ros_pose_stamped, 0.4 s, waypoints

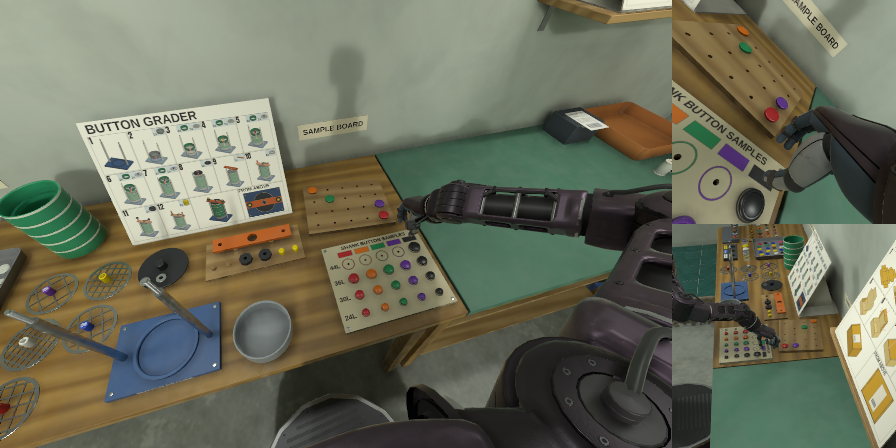R 461 -346 46, 0 0 -100, 100 -9 0, 36, tips 13 15 105, 20 64 106, 6 63 105, -8 34 55, -18 32 50. Base. Head -20 51. Camera 121 -30 582, 59 -21 -78, -34 -94 0
pose: {position: {x: 0.4610, y: -0.3464, z: 0.0463}, orientation: {x: -0.737, y: -0.676, z: 0.000, w: 0.002}}
gripper: {position: 0.0355}
thumb: {thumb_x: 0.0129, thumb_y: 0.0153, thumb_z: 0.1047}
index: {index_x: 0.0199, index_y: 0.0636, index_z: 0.1057}
middle: {middle_x: 0.0057, middle_y: 0.0633, middle_z: 0.1050}
ring: {ring_x: -0.0081, ring_y: 0.0343, ring_z: 0.0550}
little: {little_x: -0.0177, little_y: 0.0324, little_z: 0.0497}
base: {forward: 0.0000, left: 0.0000, turn_left: 0.000}
head: {pan: -0.350, tilt: 0.889}

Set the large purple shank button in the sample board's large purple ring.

pose: {position: {x: 0.5582, y: -0.3327, z: 0.0468}, orientation: {x: -0.853, y: -0.521, z: 0.000, w: 0.000}}
thumb: {thumb_x: 0.0130, thumb_y: 0.0152, thumb_z: 0.1047}
index: {index_x: 0.0199, index_y: 0.0631, index_z: 0.1057}
middle: {middle_x: 0.0056, middle_y: 0.0636, middle_z: 0.1051}
ring: {ring_x: -0.0082, ring_y: 0.0348, ring_z: 0.0548}
little: {little_x: -0.0174, little_y: 0.0325, little_z: 0.0495}
head: {pan: -0.348, tilt: 0.889}
